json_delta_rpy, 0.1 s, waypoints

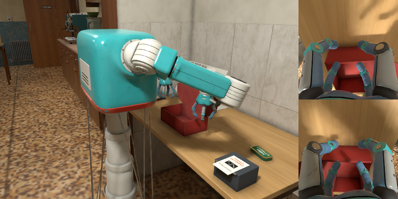R 413 -128 126, 4 9 -100, -73 68 3, 54, tips 0 -34 123, 33 0 123, 0 33 123, -33 0 123. L 403 229 125, 3 -9 -100, 72 69 -4, 54, tips 0 33 123, 34 0 123, 0 -34 123, -34 0 123. Base. Camera -305 -997 607, 41 85 -34, 90 -43 -1

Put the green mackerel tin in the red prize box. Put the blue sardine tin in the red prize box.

{"right": {"position": {"x": -2.7, "y": 0.0, "z": -0.6}, "rotation": {"roll": -0.3, "pitch": 0.2, "yaw": 0.0}, "grip": 0.42, "thumb": {"thumb_x": 0.0, "thumb_y": -0.1, "thumb_z": 0.0}, "index": {"index_x": 0.1, "index_y": 0.0, "index_z": -0.1}, "middle": {"middle_x": 0.0, "middle_y": 0.3, "middle_z": -0.2}, "ring": {"ring_x": -0.4, "ring_y": 0.0, "ring_z": 0.1}}, "left": {"position": {"x": -3.1, "y": 0.1, "z": 0.0}, "rotation": {"roll": 0.1, "pitch": 0.1, "yaw": -0.1}, "thumb": {"thumb_x": 0.0, "thumb_y": -0.1, "thumb_z": -0.4}, "index": {"index_x": 0.8, "index_y": 0.0, "index_z": 0.0}, "middle": {"middle_x": 0.0, "middle_y": 0.1, "middle_z": -0.1}, "ring": {"ring_x": -0.4, "ring_y": 0.0, "ring_z": -0.1}}, "base": {"forward": 2.3, "left": 0.0, "turn_left": 0.0}}
